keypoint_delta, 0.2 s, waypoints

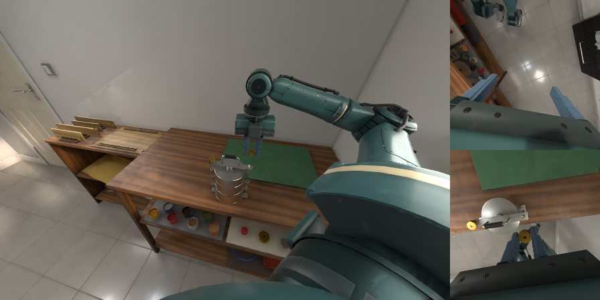R 87 293 396, 1 100 -1, 99 -1 -15, 24. L -464 215 5, 0 100 0, -79 0 -62, 110. Base. Head -38 36. Camera 549, 0 59 81, 100 0 0

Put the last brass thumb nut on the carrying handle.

R500506500524500497476500503 L500500500 B500500500
